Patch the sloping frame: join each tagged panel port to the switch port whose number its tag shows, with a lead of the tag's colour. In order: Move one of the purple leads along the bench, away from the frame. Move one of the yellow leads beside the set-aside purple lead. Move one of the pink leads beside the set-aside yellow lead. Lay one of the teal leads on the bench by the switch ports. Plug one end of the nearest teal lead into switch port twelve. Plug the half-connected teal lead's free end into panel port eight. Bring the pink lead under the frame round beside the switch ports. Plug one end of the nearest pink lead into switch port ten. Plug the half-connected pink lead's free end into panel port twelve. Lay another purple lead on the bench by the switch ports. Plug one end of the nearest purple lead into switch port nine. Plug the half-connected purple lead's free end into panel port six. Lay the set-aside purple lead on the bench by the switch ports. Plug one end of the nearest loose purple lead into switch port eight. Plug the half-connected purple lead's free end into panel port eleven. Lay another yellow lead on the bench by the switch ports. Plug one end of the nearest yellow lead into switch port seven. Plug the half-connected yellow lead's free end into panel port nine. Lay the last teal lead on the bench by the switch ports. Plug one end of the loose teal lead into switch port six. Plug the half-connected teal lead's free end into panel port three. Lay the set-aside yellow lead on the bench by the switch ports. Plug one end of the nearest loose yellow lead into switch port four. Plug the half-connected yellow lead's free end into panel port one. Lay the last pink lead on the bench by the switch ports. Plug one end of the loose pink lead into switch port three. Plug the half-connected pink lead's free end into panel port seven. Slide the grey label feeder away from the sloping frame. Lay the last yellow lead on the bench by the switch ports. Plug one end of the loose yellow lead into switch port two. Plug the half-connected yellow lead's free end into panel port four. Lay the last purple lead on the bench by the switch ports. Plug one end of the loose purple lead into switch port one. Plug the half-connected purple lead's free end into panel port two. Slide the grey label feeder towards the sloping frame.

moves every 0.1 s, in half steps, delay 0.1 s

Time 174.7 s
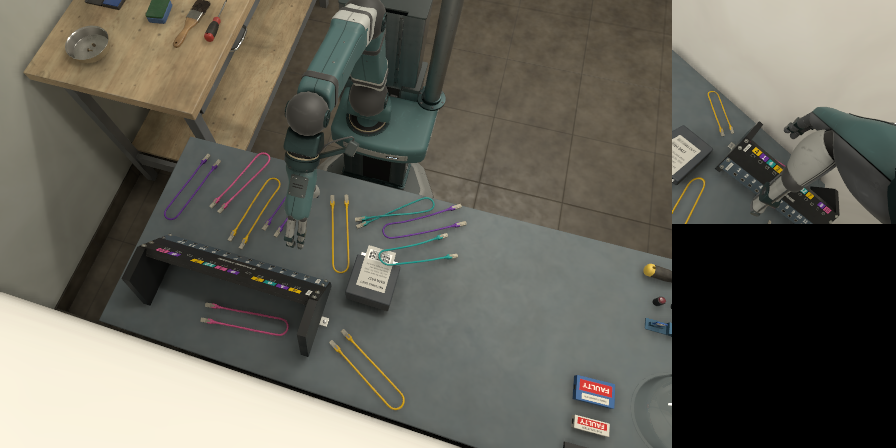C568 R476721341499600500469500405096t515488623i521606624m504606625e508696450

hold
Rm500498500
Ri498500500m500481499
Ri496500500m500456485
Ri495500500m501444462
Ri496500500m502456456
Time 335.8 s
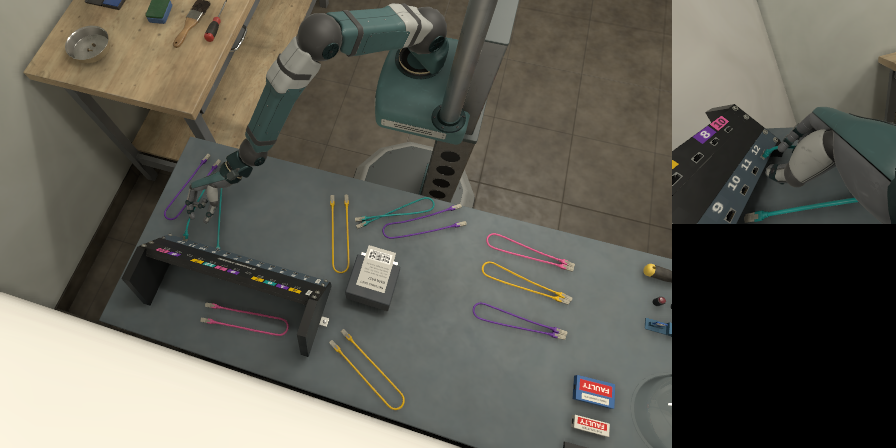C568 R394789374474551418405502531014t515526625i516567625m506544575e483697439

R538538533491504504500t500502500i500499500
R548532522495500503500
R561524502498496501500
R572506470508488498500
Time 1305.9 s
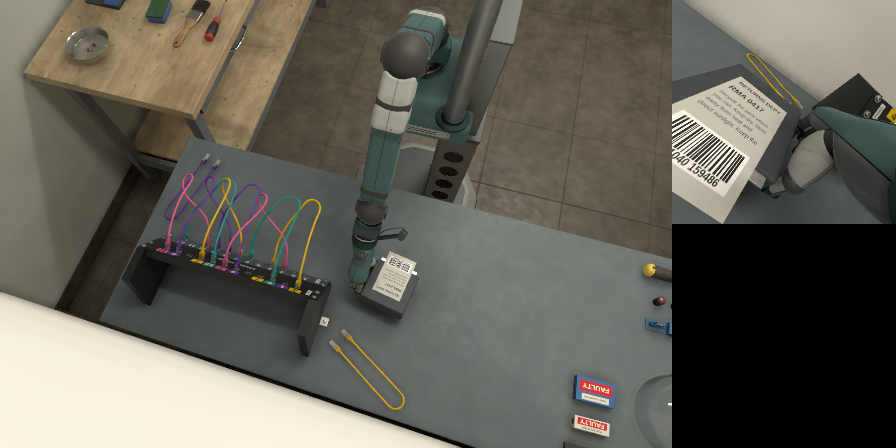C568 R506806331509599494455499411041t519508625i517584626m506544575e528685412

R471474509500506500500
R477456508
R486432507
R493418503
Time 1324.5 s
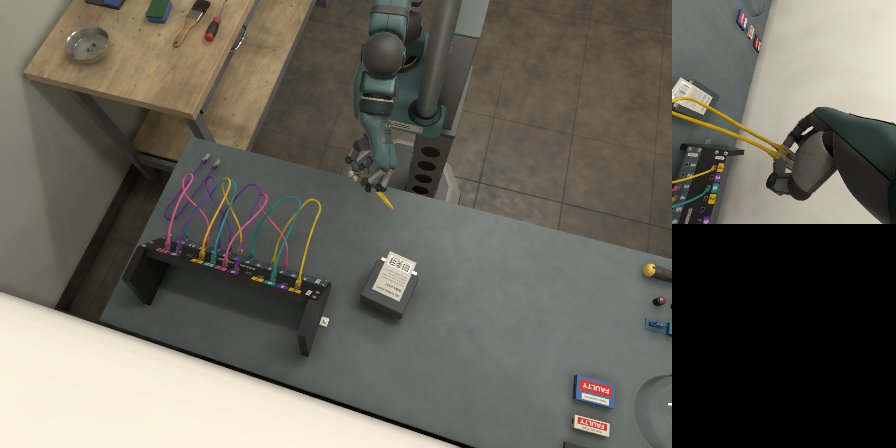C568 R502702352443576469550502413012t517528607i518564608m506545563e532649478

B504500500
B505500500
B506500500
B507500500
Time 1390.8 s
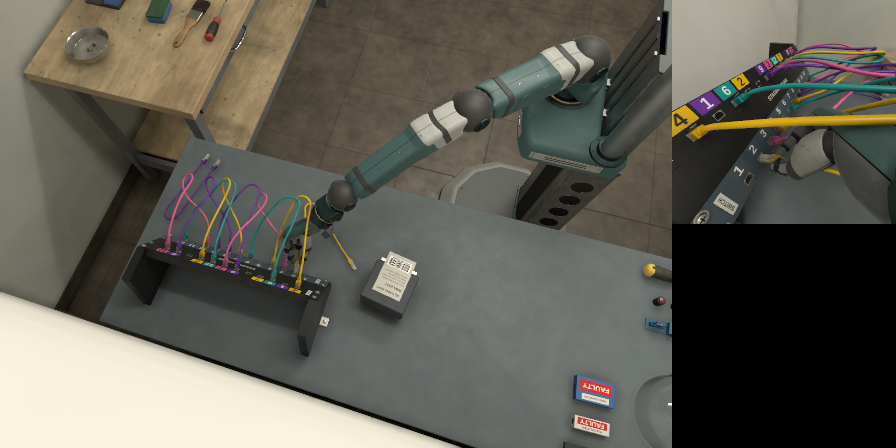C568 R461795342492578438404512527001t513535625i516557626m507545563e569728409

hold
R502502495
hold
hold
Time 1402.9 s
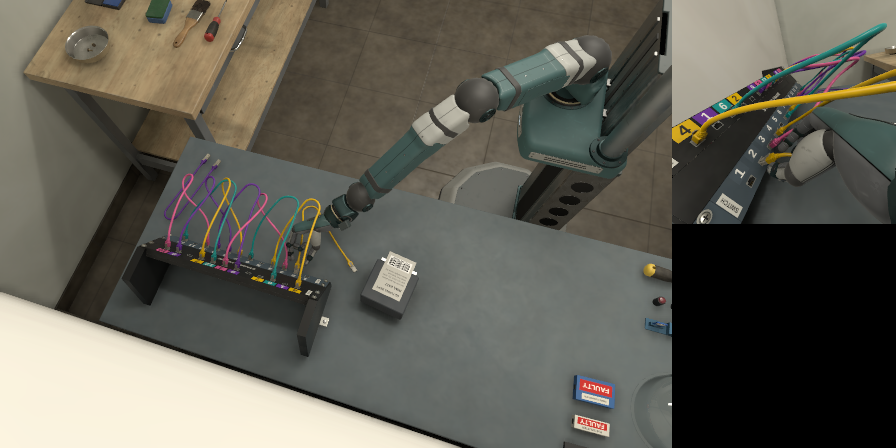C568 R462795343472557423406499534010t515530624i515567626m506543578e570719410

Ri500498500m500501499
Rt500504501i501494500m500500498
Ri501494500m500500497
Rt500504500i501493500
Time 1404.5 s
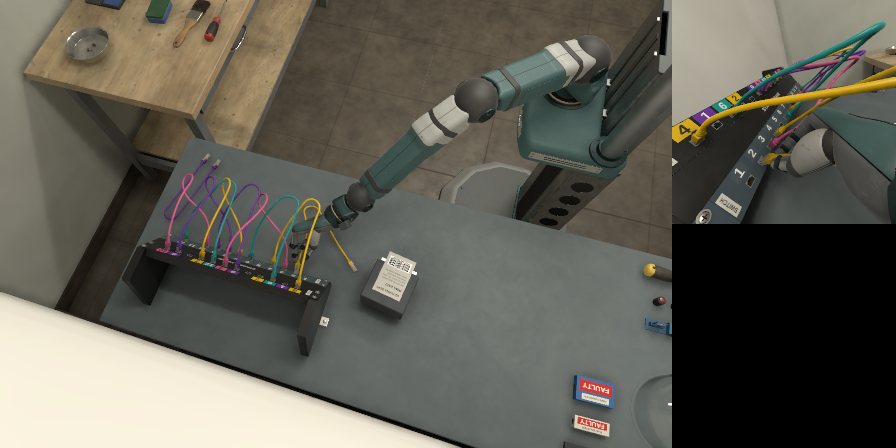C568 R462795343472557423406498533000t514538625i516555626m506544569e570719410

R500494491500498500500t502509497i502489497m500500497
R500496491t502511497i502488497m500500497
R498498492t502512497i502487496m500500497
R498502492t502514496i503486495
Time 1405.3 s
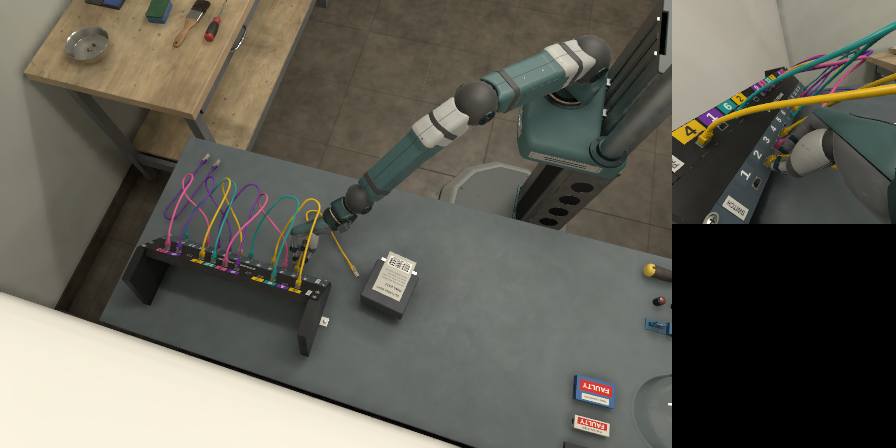C568 R461794341472557423406498533000t514536625i516552626m506545563e570721409

hold
hold
hold
R501500497
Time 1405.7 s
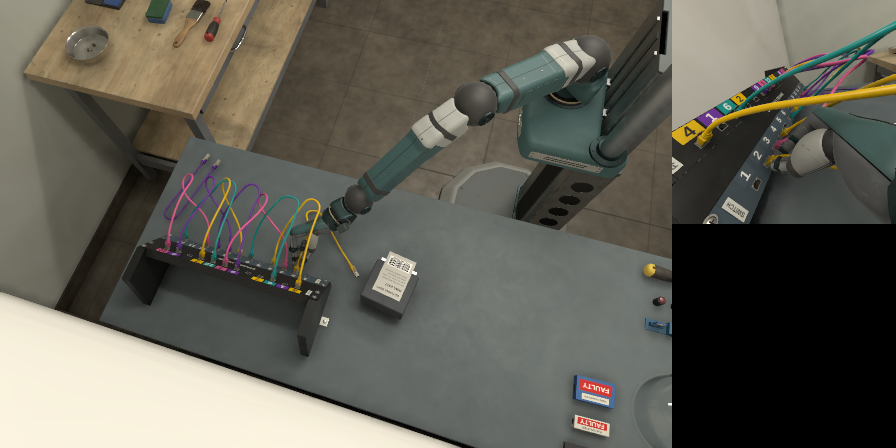C568 R461795341472557422406499533000t514537625i516553626m506545563e570721409

R502498504
R502496504
R502496504500500500500
hold
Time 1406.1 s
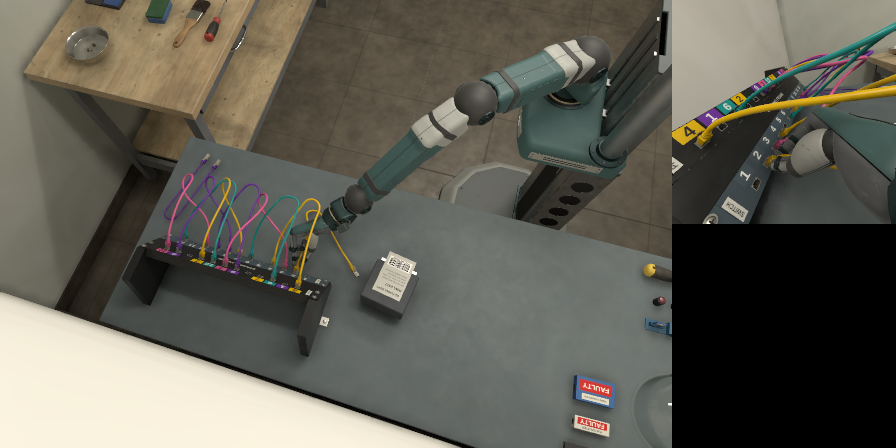C568 R461794341472557423406499533000t514537625i516553626m506545563e570720409

hold
R502498499
hold
R503498501
hold
R500498500
hold
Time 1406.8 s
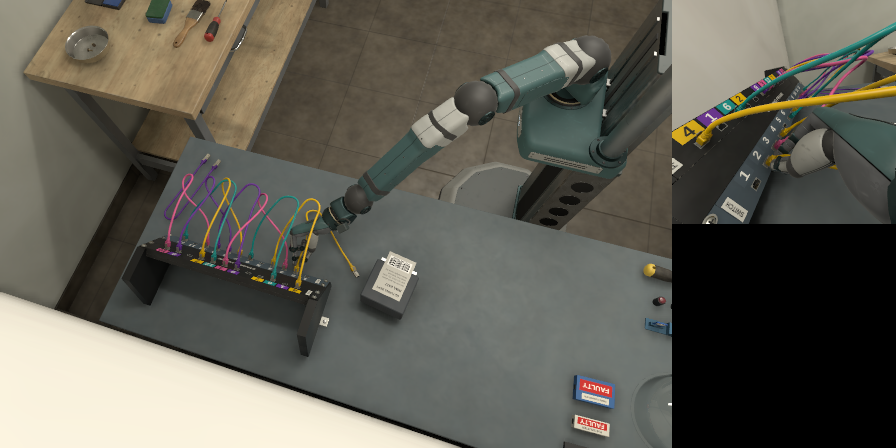C568 R461794341472557423406499533000t514537625i516553626m506545563e570720409

hold
hold
hold
R501498502t502509497i501494498m500499503
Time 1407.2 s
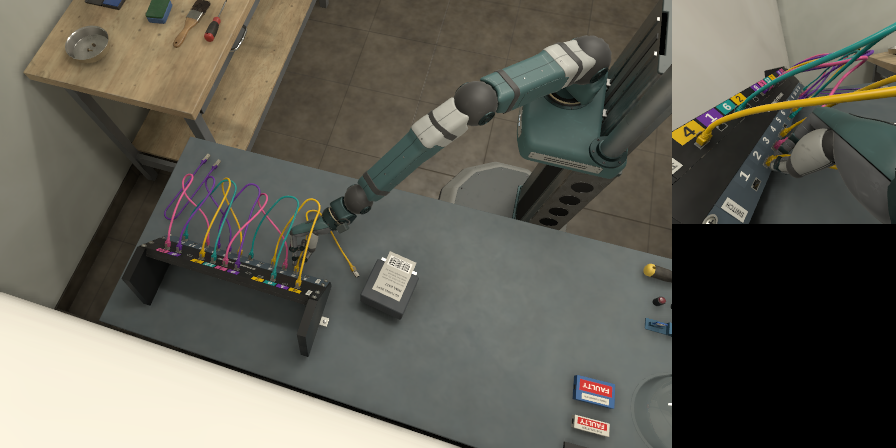C568 R461794341472557423406499533000t514536625i516552626m506545563e570721409

Rt502498498i500507500m500498507
Rt501491499i498515501m500499507
Rt501490499i499515499m500500507
R501498502t501491500m500501508
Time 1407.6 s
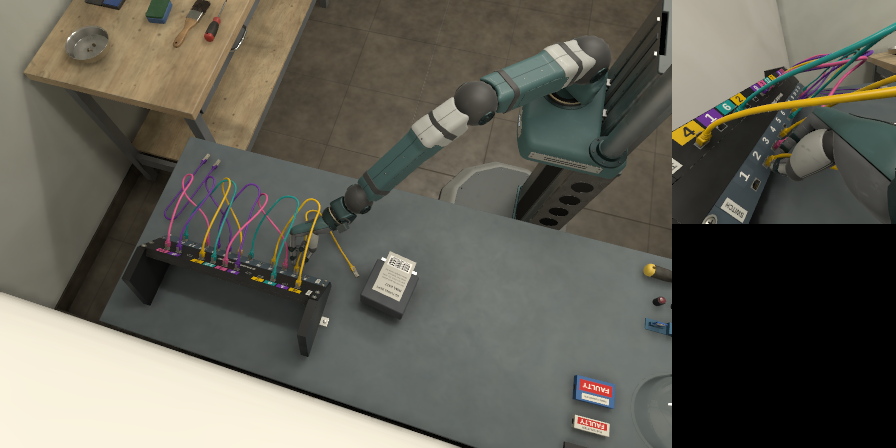C568 R461794341472557423406498533001t514534624i516557626m506543568e570720409

Rt500496500m500500507
Rm499501506
R498496501t500501500i499506500
R501486502
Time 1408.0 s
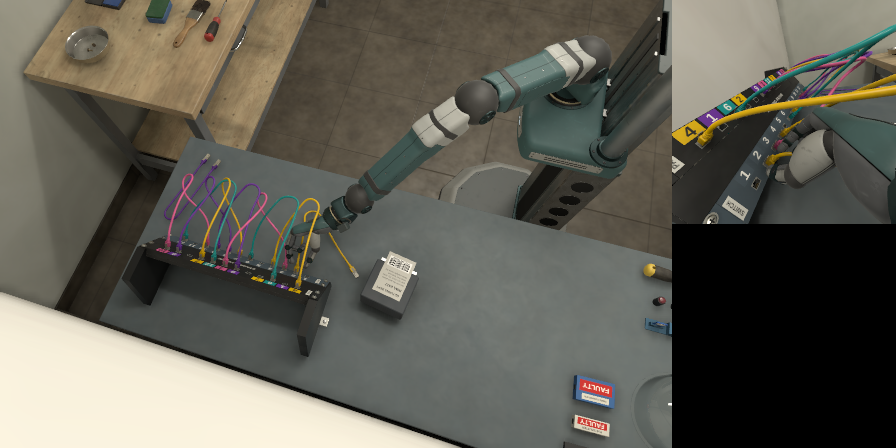C568 R462794341472557423406498533013t515526624i516564625m507544575e570720409

R504472503i498507501m500500502
R509456505
R513452505m500499500
R513456505i500498500m500500498
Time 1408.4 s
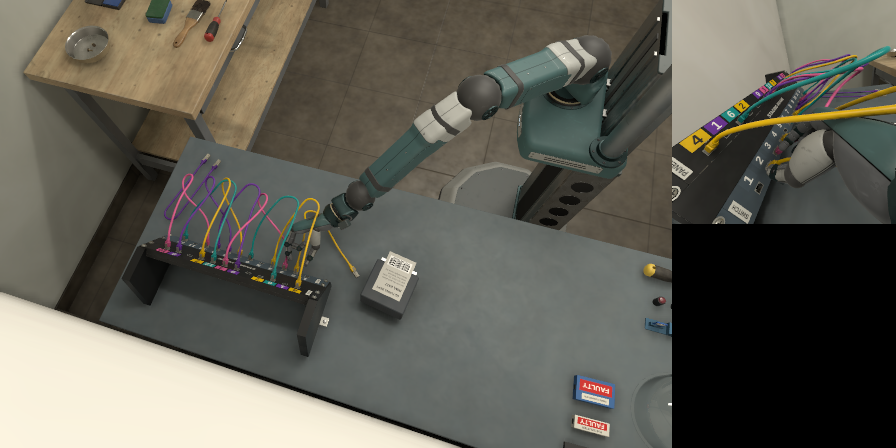C568 R463789342472557423406498533015t515527624i515570625m506544578e571715410

R511466504i501497500
R507482501i501497500m500500498
Ri500498500m500499498
hold
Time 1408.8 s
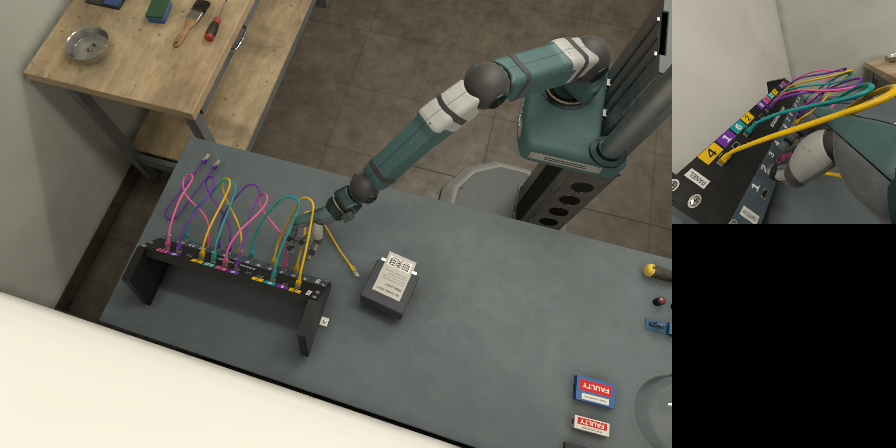C568 R465782343472557423406498533014t515527624i515568625m506544576e573707410

hold
hold
hold
hold
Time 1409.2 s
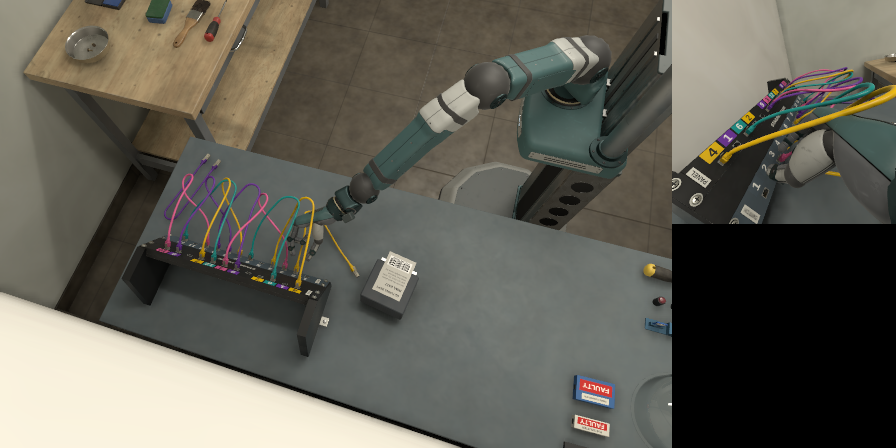C568 R465782342472557423405499533013t515527624i515567625m506543574e573707410

hold
hold
hold
R519500502t500502500i500498500
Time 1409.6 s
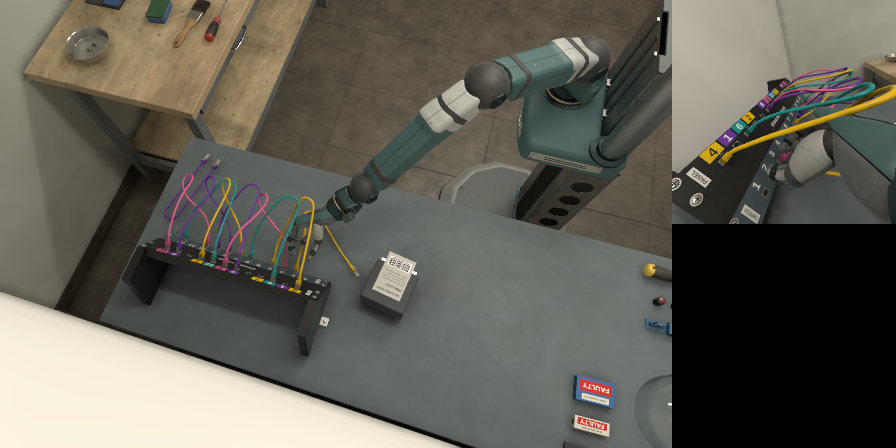C568 R465782342472557423405499533013t515527624i515567625m506543574e573707410

R537502504500498500500t501506499i501494499m500500498
R554502506t500502500i500498500m500501500
R562504506500496500500t500499500i500501500
R567506506m500500501
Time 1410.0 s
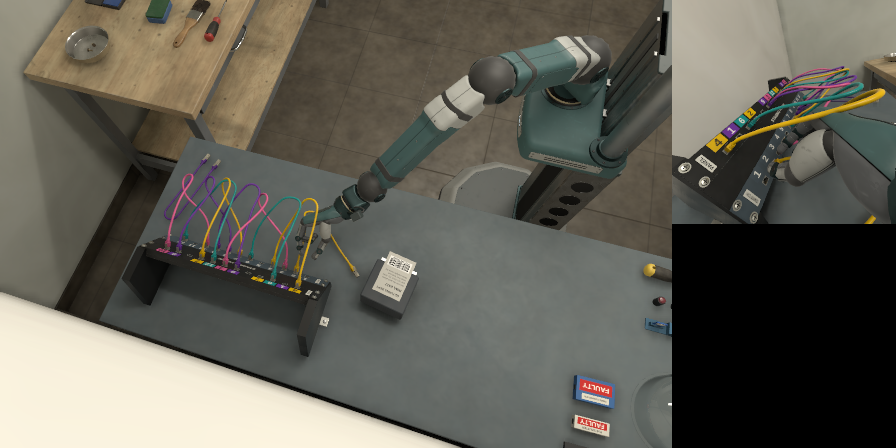C568 R470782343473557422405499532009t516530624i516564625m506543573e575702410

R567504506500496500500
R566504504500496500500
R571504500500494500500
R581504493499494498500
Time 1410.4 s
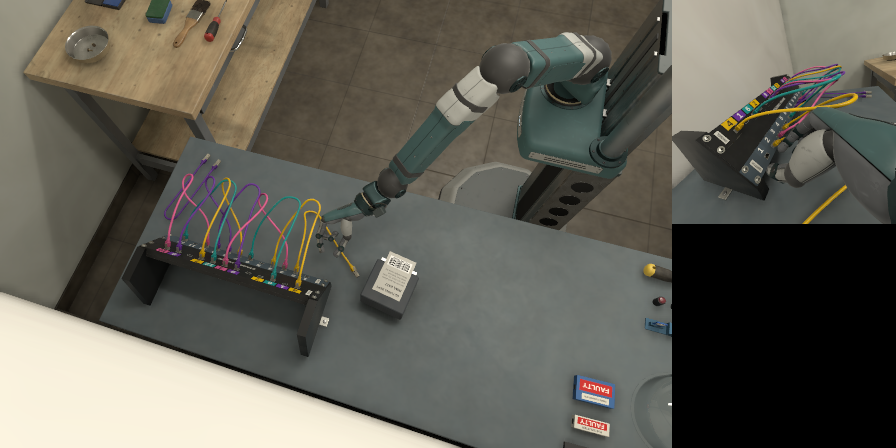C568 R485783345475556421404498529012t515528624i516566625m506544574e579694411

R592502485497492499500
R610500475496488500500
R625500465494486501500
R634500461494484501500
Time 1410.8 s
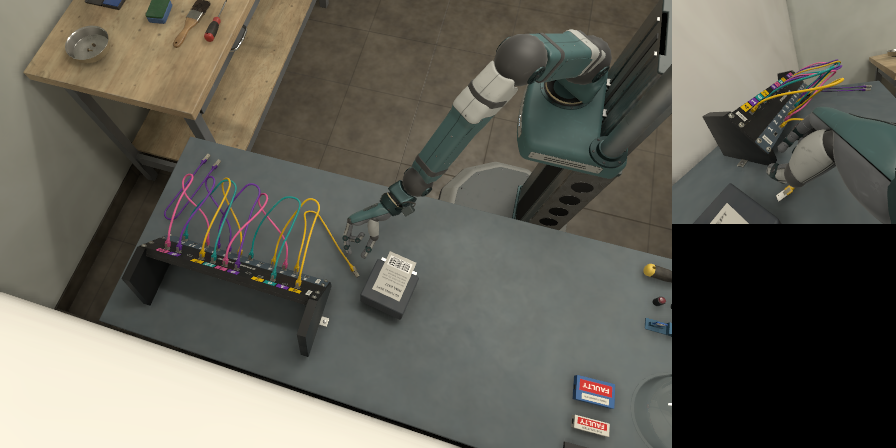C568 R504784343480555419403499523012t515528624i516566625m506544574e586686409

R636500460494482501500
R636498460494480501500
R638500459493480499500
R637498458493478499500
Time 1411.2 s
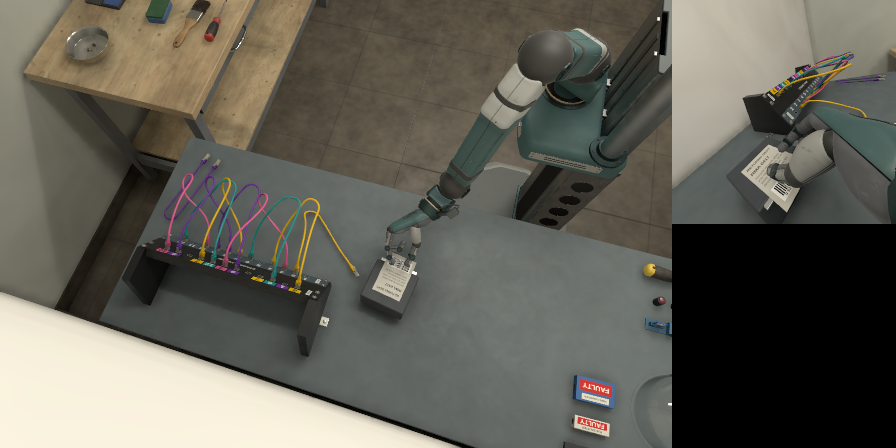C568 R532783336489551415401499512012t515528624i516566625m506544574e595680405

R639500457493478499500
R639500457493476499500
R639500457493476499500
R637498458493474499500
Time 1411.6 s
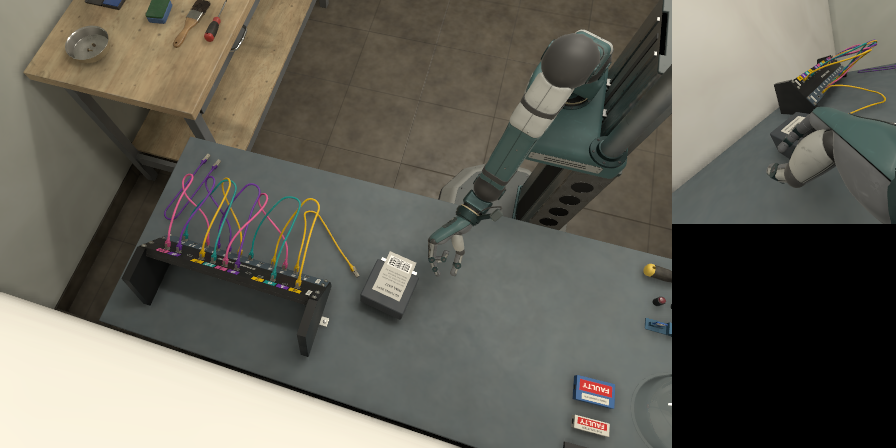C568 R560783328503547412400499497012t515528624i516566625m506544574e604678399

R638498459495474498500
R640500459494472496500
R639500457492472497500
R637500458492472497500
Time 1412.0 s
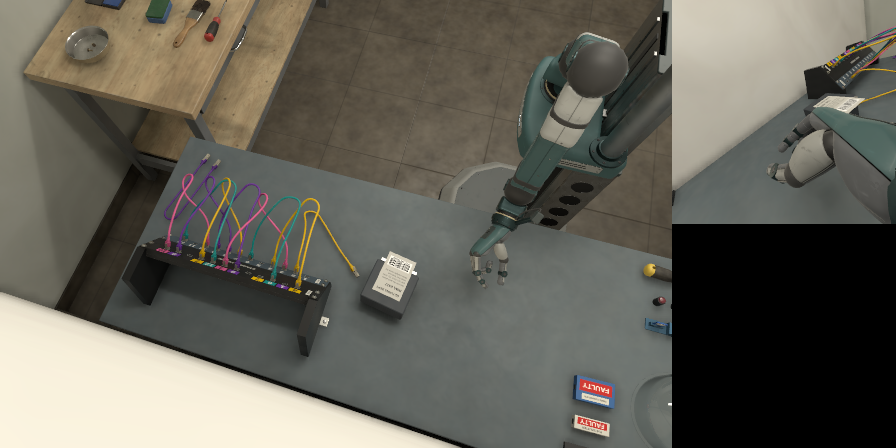C568 R584783322517544412402500481012t515528624i516566625m506544574e615677393

R638500459494472496500
R638500459494472496500
R633500459494472496500
R618500464496476495500
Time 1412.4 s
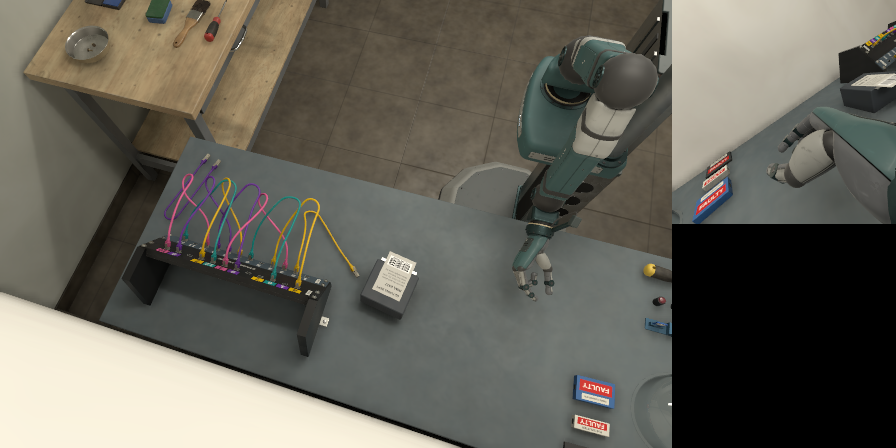C568 R616782313537539416408500460012t515528624i516566625m506544574e627678387

R599498471496480497500
R574498478496484497500
R552500484497490499500
R528500493499494498500
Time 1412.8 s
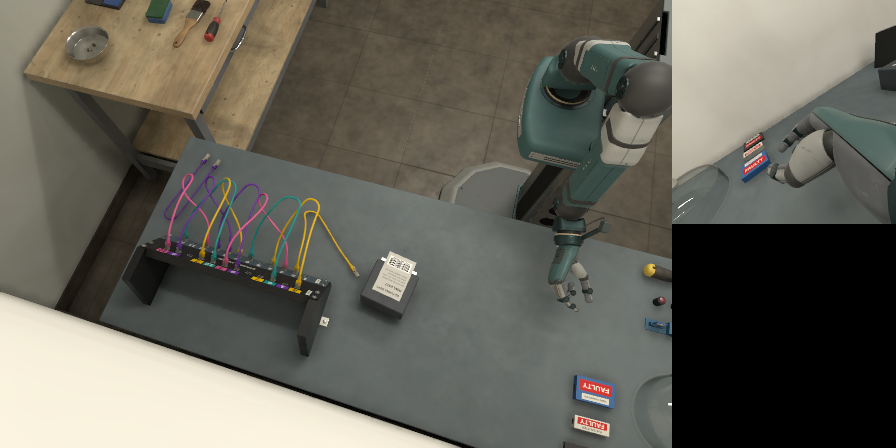C568 R636782308550535421415501447012t515528624i516566625m506544574e636680383

R510500498
hold
hold
hold
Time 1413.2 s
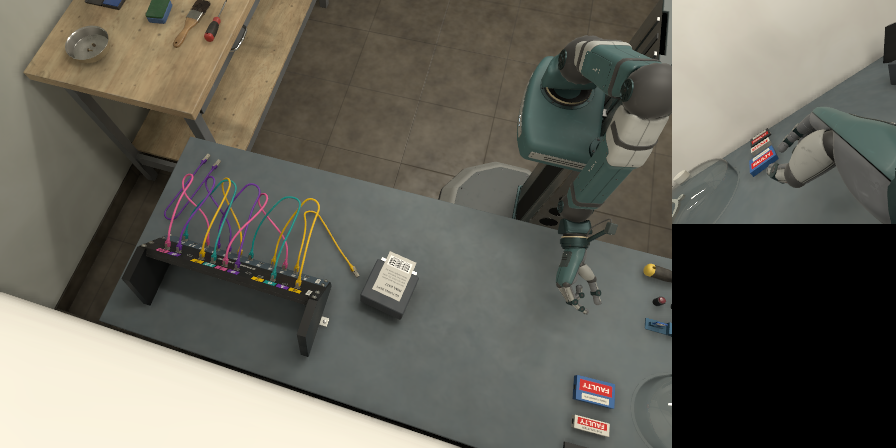C568 R640782307552535422416501445012t515528624i516566625m506544574e638680383

B504500500
B511500501
B519500501
B527500502
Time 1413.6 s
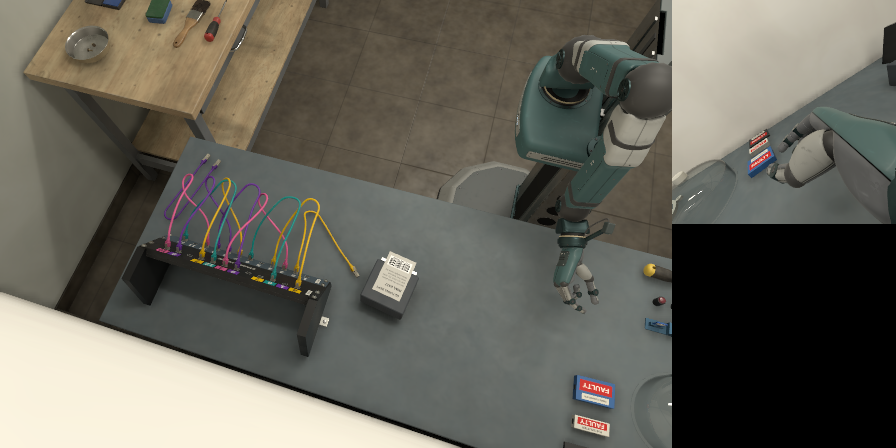C568 R637782308552535422416501445012t515528624i516566625m506544574e636680383

B535500502
B542500503
B548500503
B554500503
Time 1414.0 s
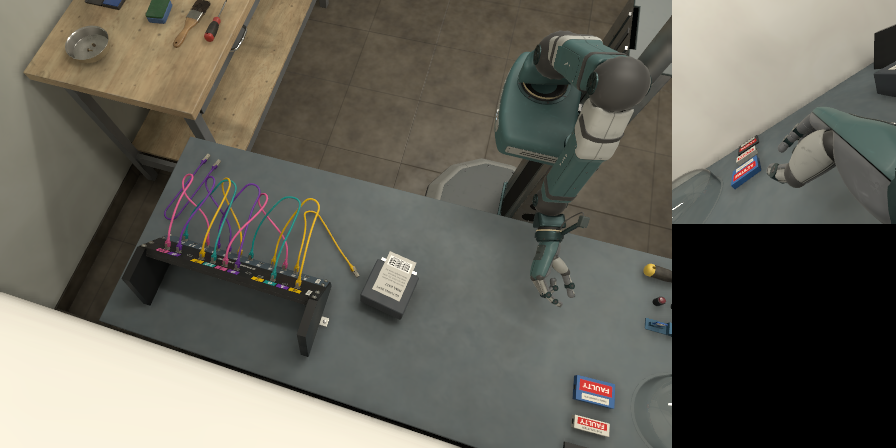C568 R623782312552535422416501445012t515528624i516566625m506544574e623680388

B560500502
B565500502
B569500502
B571500502
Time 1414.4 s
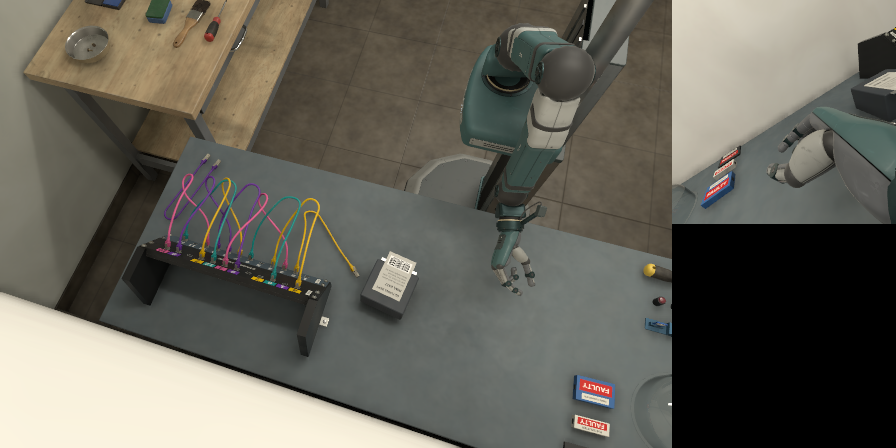C568 R603782319552535422417501445012t515528624i516566625m506544574e600680395

B573500501
B574500501
B575500501
B575500501
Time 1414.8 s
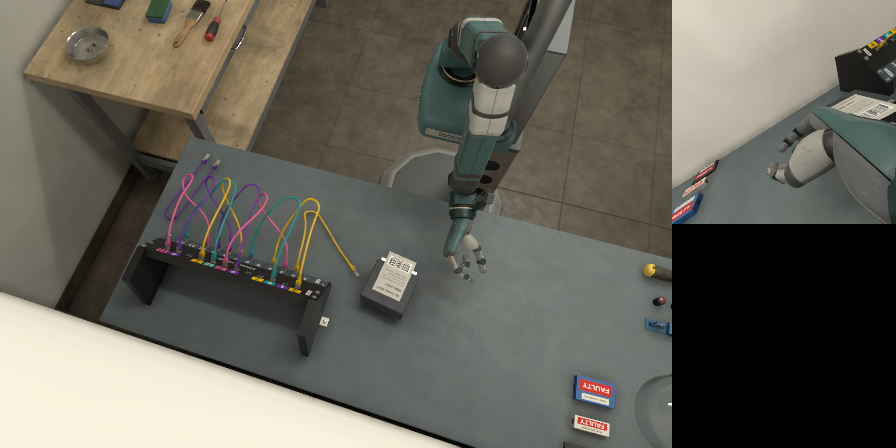C568 R571782329553535422417501444012t515528624i516566625m506544574e572680404

B573500501
B570500502
B567501502
B563501501
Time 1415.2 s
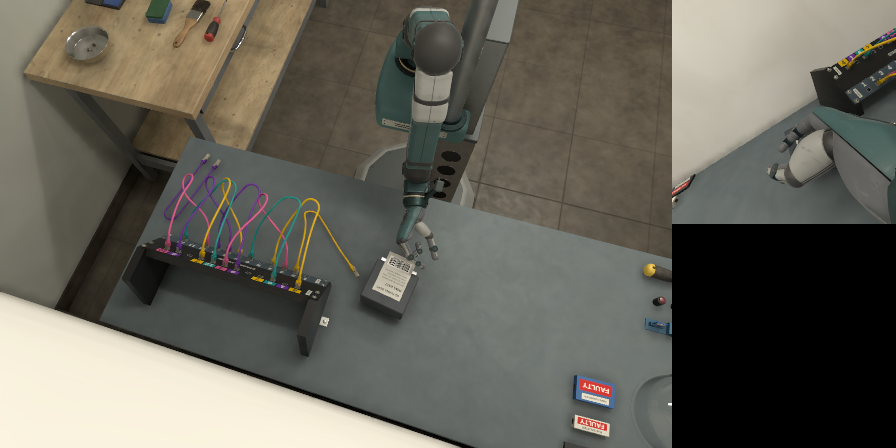C568 R542782337553535423417501444012t515528624i516566625m506544574e543680413

B558500500
B552500499
B546500500
R503500501 B540500501
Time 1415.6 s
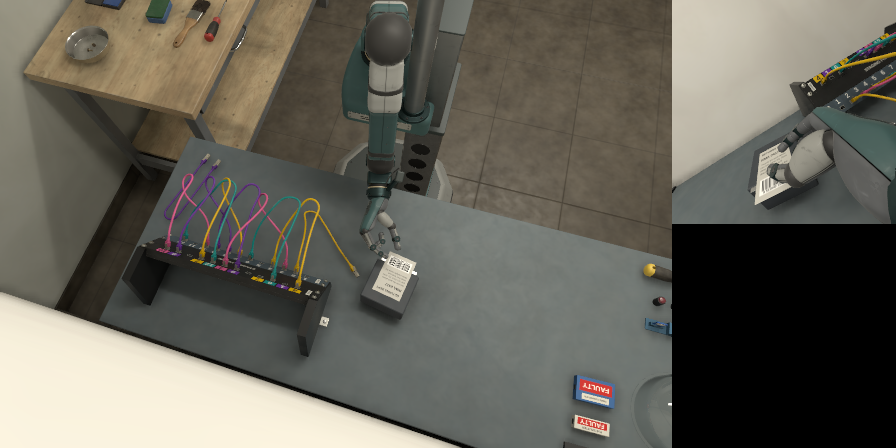C568 R520782344553535423417501444012t515528624i516566625m506544574e519680420

B533500500
B525500500
B516500500
B509500500
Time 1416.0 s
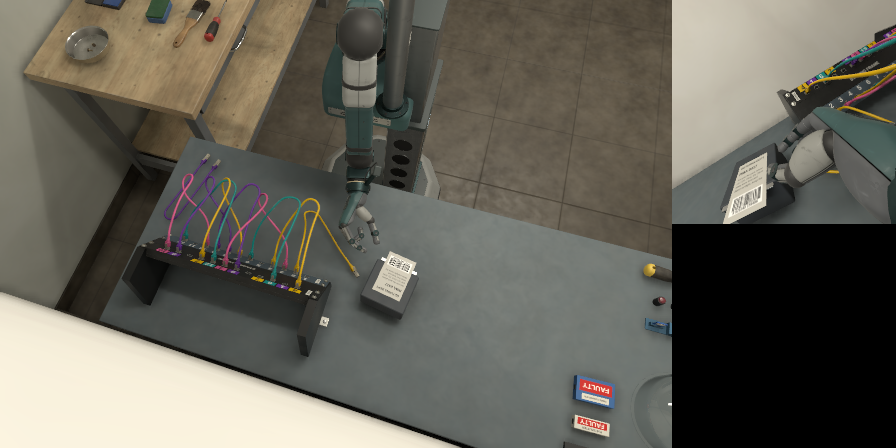C568 R509782348553535423417502444012t515528624i516566625m506544574e506680424

B508500505
B518500516
B531501528
B538501535
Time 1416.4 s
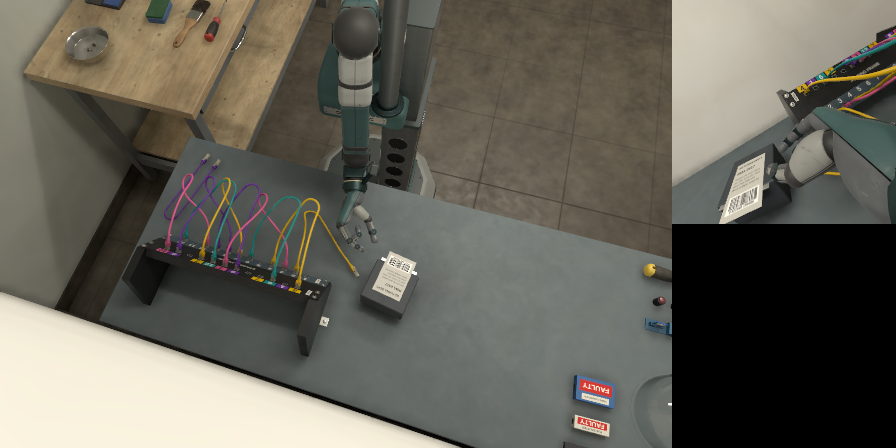C568 R508782349555535424418501442012t515528624i516566625m506544574e502680425

R498500501 B532501530
B517501516
R504500498
hold
